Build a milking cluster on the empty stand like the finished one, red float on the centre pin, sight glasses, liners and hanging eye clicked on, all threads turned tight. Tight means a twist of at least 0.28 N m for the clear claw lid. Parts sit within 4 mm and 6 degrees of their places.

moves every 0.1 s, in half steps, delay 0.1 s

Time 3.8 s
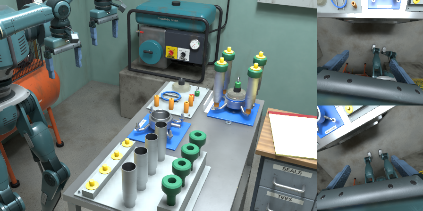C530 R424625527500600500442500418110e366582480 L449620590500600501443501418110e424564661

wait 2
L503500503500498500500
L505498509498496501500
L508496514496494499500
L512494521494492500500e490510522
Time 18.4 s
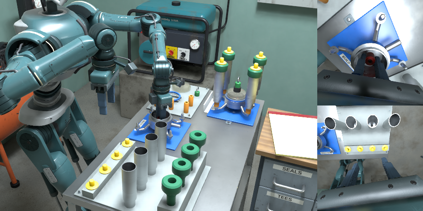C530 R466630474501600500479501402062e404604442 L506685544500600500539500408024e496610616

hold
hold
L500500500
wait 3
L500500500500500500514
hold
hold
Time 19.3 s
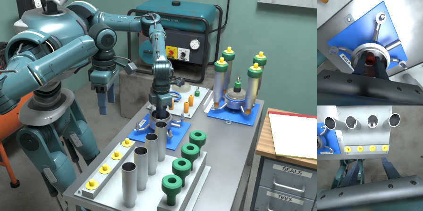C530 R466630474501600500479501402062e404604442 L506685544500600500539500408026e496610616

hold
L500494500
L500482500
L499462502
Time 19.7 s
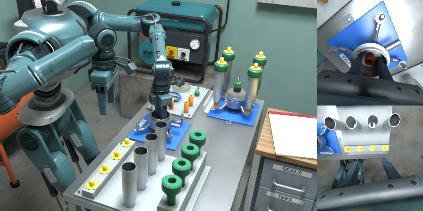C530 R466630474501600500479501402062e404604442 L506685544500600500539500408038e496610616

L499444504
L504438513
L511452536500502500500
L518474563e505478561
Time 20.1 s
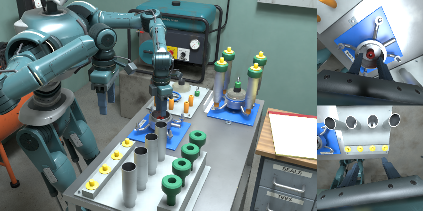C530 R466630474501600500479501402062e404604442 L506674545500600500539500408038e496605618

L526494588e504488580
L530508602502502501500e501498589
L531520606e496504593
L530526602500504500500e491508590
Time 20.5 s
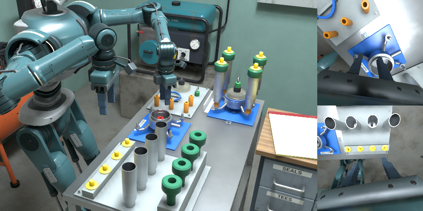C530 R466630474501600500479501402062e404604442 L511672562500600500538500408038e497602634

L528530598e487512585
L525530586e487514568
L518526561e489512547
L511518536502502499500
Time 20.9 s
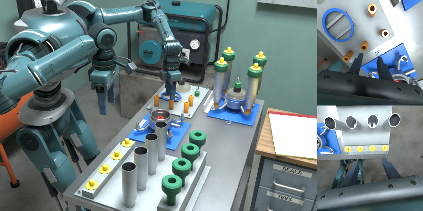C530 R466630474501600500479501402062e404603442 L517677582500600499536499407038e495604651

L504510515
hold
hold
L500510500
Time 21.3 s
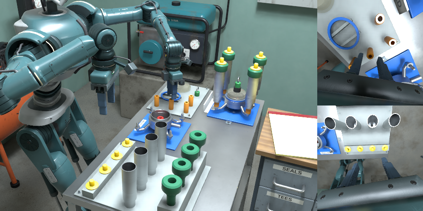C530 R466630474501600500479501402062e404604442 L518680587500600500535500407038e494605655

L500524500501498502500
L500538500
L500544500
L500540500
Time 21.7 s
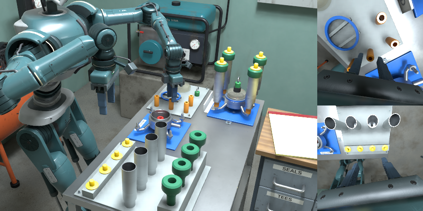C530 R466630474501600500479501402062e404604442 L518684587499600500536501407038e494608654

L500532500
L500516500
hold
L500500500
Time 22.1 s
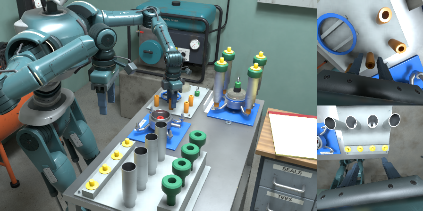C530 R466630474501600500479501402062e404604442 L518691587499600500536501407038e495612653

hold
L500500500500500500462
hold
hold
hold
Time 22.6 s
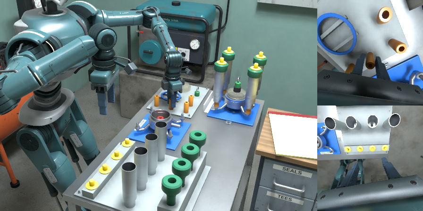C530 R466630474501600500479501402062e404604442 L518691587500600500536500407024e495612653

hold
hold
L500498500
L500486500
L499468498
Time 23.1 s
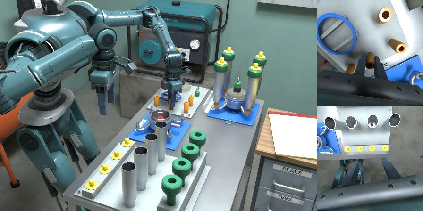C530 R466630474501600500479501402062e404604442 L518691587500600500536500407021e495611653

L500448494e497468505
L499436484e499462496
L498434459e505466474
L497444432e510476449
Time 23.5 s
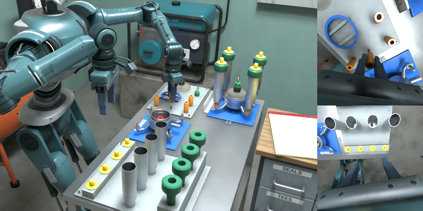C530 R466630474501600500479501402062e404604442 L518681585500600500536500407021e494606653

L497456411500500500500e514482425
L496466401e512486411
L495474397
L495480397
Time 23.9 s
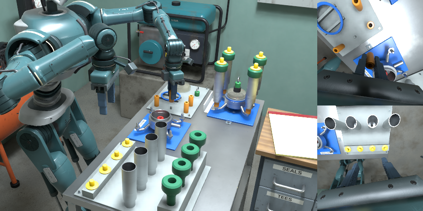C530 R466630474501600500479500402062e404603442 L518671566499600501536501407021e497602639

L495488397
L495492397
L495496395499498498500
L495500395e473512393
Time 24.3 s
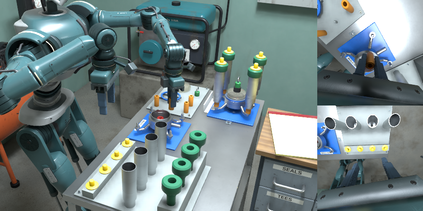C530 R466630474501600500479500402062e404604442 L516668545499600501536501407021e496603618

L494510400e465516394
L495518410e459524402
L498522436e464522427
L500522465
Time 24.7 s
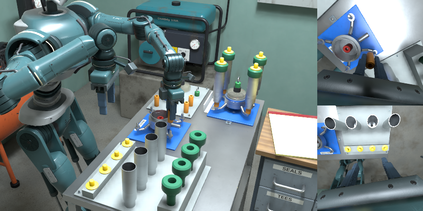C530 R466630474501600500479501402062e404603442 L515670525500600501537501407021e489607596

L502516487
hold
hold
hold
L500508500
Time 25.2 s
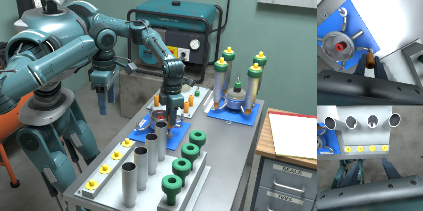C530 R466630474501600500479501402062e404603442 L515673522500600500537500407021e486609590

L500518500
L499526498
L500526500
L500528500
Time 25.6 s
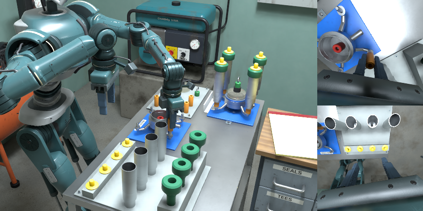C530 R466630474501600500479501402062e404603442 L515676522500600500537500407021e486611590

L500528500
L500526500
L500524500
L501524502
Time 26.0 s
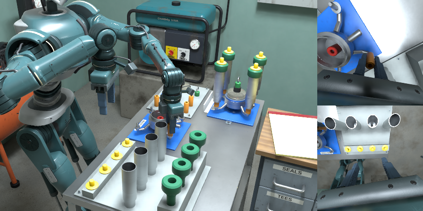C530 R466630474501600500479501402062e404603442 L515682522500600500537500407021e485615589

L501528502
L501530502
L501528502
L501514502
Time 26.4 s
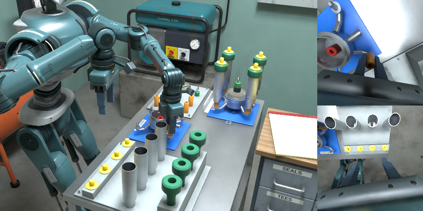C530 R466630474501600500479501402062e404603442 L515682522500600500538500407021e485615589

L501500502
L501496502
hold
hold
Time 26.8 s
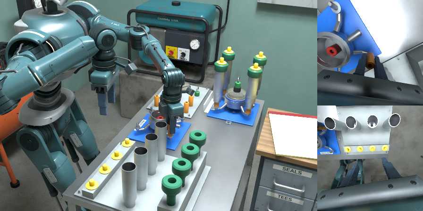C530 R466630474501600500479501402062e404604442 L515682522500600500538500407021e485615589

hold
hold
L500500500500500500500
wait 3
L500500500500500500517
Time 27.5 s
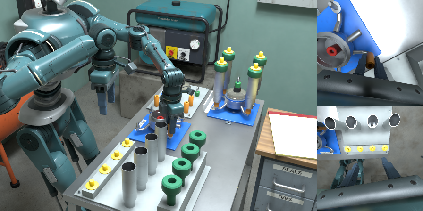C530 R466630474501600500479501402062e404603442 L515682522500600500538500407021e485615589

hold
hold
hold
L500492500
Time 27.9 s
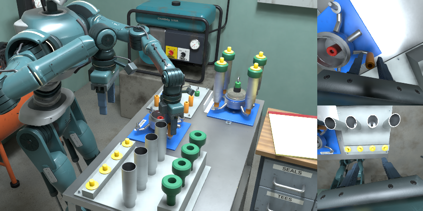C530 R466630474501600500479501402062e404603442 L515682522500600500538500407038e485615589

L499476502
L499454504
L503438510
L510434526
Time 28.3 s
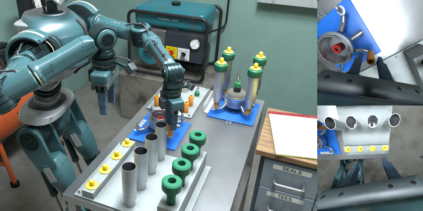C530 R466630474501600500479501402062e404603442 L515675522500600500538500407038e486612590

L519448557
L528470583e538472587
L533494601e537480598
L534510605e529490600
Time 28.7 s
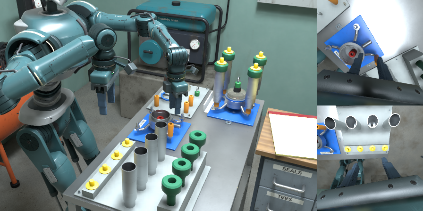C530 R466630474501600500479501402062e404603442 L520666535501600500538500407038e492605602

L536520608
L535526606
L535532606501498502500
L534536605
